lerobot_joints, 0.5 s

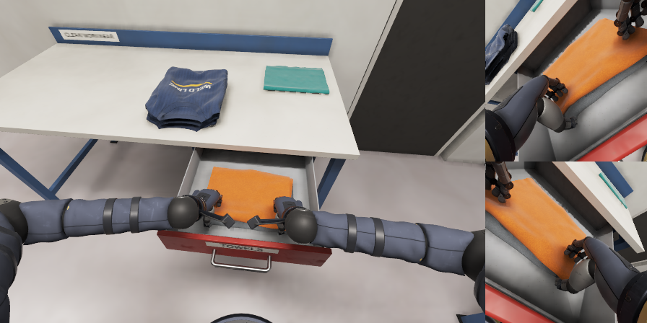R joints 51 35 -92 112 13 -74 85, 457 -73 716, 1 0 -100, 100 9 1, 58, tips 15 14 124, 21 86 125, 4 87 125, -12 81 121, -28 83 109. L joints 50 46 -90 115 15 -64 77, 459 135 717, 1 1 -100, -99 16 0, 59, tips 15 -14 124, 21 -87 124, 4 -88 125, -12 -81 122, -27 -83 110. Torso joints 650. Base. Head 6 49. Camera 128 8 1359, 66 7 -75, 10 -100 0
{"right_j1.pos": 51.3, "right_j2.pos": 34.5, "right_j3.pos": -92.1, "right_j4.pos": 111.9, "right_j5.pos": 13.1, "right_j6.pos": -74.2, "right_j7.pos": 84.9, "right_grip.pos": 60, "right_thumb_x.pos": 14.8, "right_thumb_y.pos": 13.8, "right_thumb_z.pos": 124.4, "right_index_x.pos": 21.3, "right_index_y.pos": 86.4, "right_index_z.pos": 124.6, "right_middle_x.pos": 4.5, "right_middle_y.pos": 86.7, "right_middle_z.pos": 124.9, "right_ring_x.pos": -12.2, "right_ring_y.pos": 81.4, "right_ring_z.pos": 121.1, "right_little_x.pos": -27.6, "right_little_y.pos": 82.6, "right_little_z.pos": 109.4, "left_j1.pos": 49.8, "left_j2.pos": 45.9, "left_j3.pos": -89.5, "left_j4.pos": 115.0, "left_j5.pos": 14.6, "left_j6.pos": -64.3, "left_j7.pos": 76.8, "left_grip.pos": 61, "left_thumb_x.pos": 14.9, "left_thumb_y.pos": -13.6, "left_thumb_z.pos": 124.2, "left_index_x.pos": 21.3, "left_index_y.pos": -87.1, "left_index_z.pos": 124.5, "left_middle_x.pos": 3.7, "left_middle_y.pos": -87.6, "left_middle_z.pos": 124.8, "left_ring_x.pos": -12.3, "left_ring_y.pos": -81.5, "left_ring_z.pos": 121.9, "left_little_x.pos": -27.3, "left_little_y.pos": -83.0, "left_little_z.pos": 109.6, "t1.pos": 650.3, "forward.pos": 0.0, "left.pos": 0.0, "turn_left.pos": 0.0, "pan.pos": 5.7, "tilt.pos": 48.7}

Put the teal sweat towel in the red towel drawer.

{"right_j1.pos": 57.4, "right_j2.pos": 35.9, "right_j3.pos": -89.9, "right_j4.pos": 118.9, "right_j5.pos": 18.5, "right_j6.pos": -80.5, "right_j7.pos": 83.7, "right_grip.pos": 57, "right_thumb_x.pos": 14.9, "right_thumb_y.pos": 13.1, "right_thumb_z.pos": 124.4, "right_index_x.pos": 21.3, "right_index_y.pos": 81.9, "right_index_z.pos": 125.5, "right_middle_x.pos": 4.4, "right_middle_y.pos": 82.1, "right_middle_z.pos": 125.7, "right_ring_x.pos": -12.1, "right_ring_y.pos": 81.7, "right_ring_z.pos": 121.1, "right_little_x.pos": -27.6, "right_little_y.pos": 84.0, "right_little_z.pos": 109.4, "left_j1.pos": 55.2, "left_j2.pos": 48.3, "left_j3.pos": -86.5, "left_j4.pos": 122.0, "left_j5.pos": 20.4, "left_j6.pos": -69.8, "left_j7.pos": 74.7, "left_grip.pos": 57, "left_thumb_x.pos": 15.0, "left_thumb_y.pos": -12.3, "left_thumb_z.pos": 124.2, "left_index_x.pos": 21.2, "left_index_y.pos": -82.4, "left_index_z.pos": 125.0, "left_middle_x.pos": 3.6, "left_middle_y.pos": -81.3, "left_middle_z.pos": 125.6, "left_ring_x.pos": -12.3, "left_ring_y.pos": -82.4, "left_ring_z.pos": 121.9, "left_little_x.pos": -27.4, "left_little_y.pos": -83.2, "left_little_z.pos": 109.6, "t1.pos": 649.1, "forward.pos": -0.1, "left.pos": 0.0, "turn_left.pos": 0.0, "pan.pos": 5.6, "tilt.pos": 48.7}
